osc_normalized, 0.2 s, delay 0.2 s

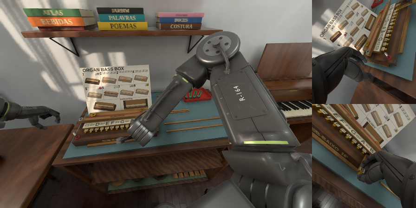R 416 -88 74, -2 0 -100, 96 -27 -2, 19, tips 12 24 104, 20 56 105, 5 56 105, -9 36 47, -18 35 43. L 593 272 152, 0 0 -100, -60 80 0, 32, tips 12 -17 104, 20 -62 105, 5 -61 105, -8 -34 55, -18 -32 50. Base. Head -24 40. Camera 132 -33 520, 70 -31 -64, -41 -91 0

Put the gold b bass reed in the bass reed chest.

[0.110, -0.030, -0.011, -0.005, -0.015, 0.000, 0.89, 0.000, 0.000, 0.000, 0.000, 0.000, 0.000, 0.000, 0.000, 0.000, 0.000, 0.000, 0.000, 0.000, 0.000, 0.000, 0.000, 0.000, 0.000, 0.000, 0.000, 0.000, 0.22, 0.000, 0.000, 0.000, 0.000, 0.000, 0.000, 0.000, 0.000, 0.000, 0.000, 0.000, 0.000, 0.000, 0.000, 0.000, 0.000, 0.000, 0.000, 0.000, 0.000]
